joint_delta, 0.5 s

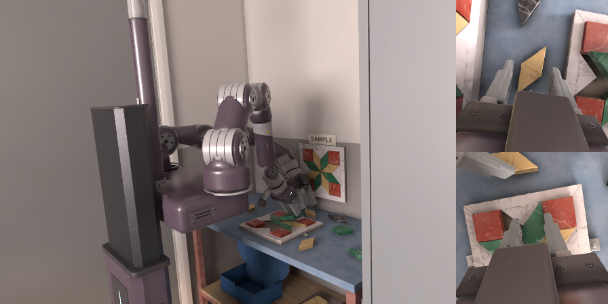R joints -29 40 36 92 41 -24 -13, 489 -17 59, 54 0 -84, 0 -100 0, 37. L joints -6 93 -11 43 -141 -59 72, 617 13 46, -2 -54 -84, -100 4 0, 56. Torso joints 760. Base. Camera -479 -927 527, 59 79 -16, 79 -61 -8

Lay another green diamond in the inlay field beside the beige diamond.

R503512506487489496509490 L491529498466498497508500 B500500500
